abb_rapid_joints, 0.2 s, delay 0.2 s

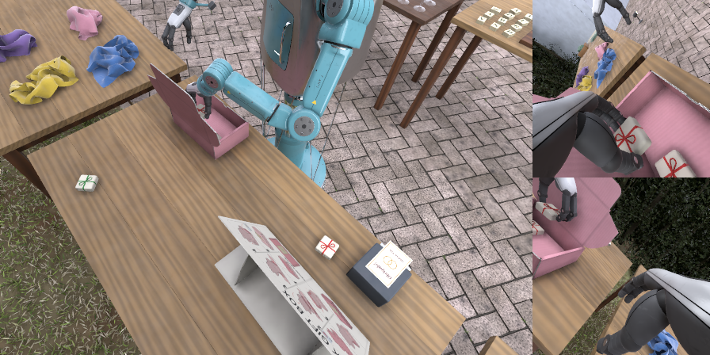R joints 40 77 -64 128 33 -38 44, 413 -265 940, 13 6 -99, 89 43 14, 72, tips 15 3 124, 21 90 126, 4 91 125. L joints 29 24 -39 111 39 -74 -18, 435 73 903, 12 7 -99, -45 89 1, 49, tips 16 -11 125, 21 -75 125, 4 -74 125. Torso joints 368. Base. Camera 552 868 1669, -25 -49 -83, -92 38 4
T_ROB_R: MoveAbsJ [40.0,76.7,-63.5,127.8,33.4,-37.8,43.8], vmax, fine, tool0;
T_ROB_R: g_MoveTo 72.4;
T_ROB_R: Set_thumb [14.8,3.1,124.4];
T_ROB_R: Set_index [21.3,90.2,125.5];
T_ROB_R: Set_middle [3.9,90.8,125.5];
T_ROB_L: MoveAbsJ [28.7,23.8,-39.3,110.6,39.1,-74.4,-18.4], vmax, fine, tool0;
T_ROB_L: g_MoveTo 49.1;
T_ROB_L: Set_thumb [15.6,-10.5,124.6];
T_ROB_L: Set_index [21.0,-74.8,125.4];
T_ROB_L: Set_middle [3.8,-74.5,125.0];
Set_torso [368.1];
Set_base [0.0,0.0,0.0];

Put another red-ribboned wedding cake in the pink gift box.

T_ROB_R: MoveAbsJ [39.9,76.7,-63.5,127.8,33.4,-37.7,43.8], vmax, fine, tool0;
T_ROB_R: Set_thumb [14.9,3.1,124.4];
T_ROB_R: Set_index [21.2,90.4,125.5];
T_ROB_R: Set_middle [3.9,90.3,125.2];
T_ROB_L: MoveAbsJ [30.7,16.7,-44.0,97.3,37.6,-67.1,-24.7], vmax, fine, tool0;
T_ROB_L: g_MoveTo 34.3;
T_ROB_L: Set_thumb [15.3,-17.9,123.6];
T_ROB_L: Set_index [20.9,-70.2,124.8];
T_ROB_L: Set_middle [3.9,-71.8,124.4];
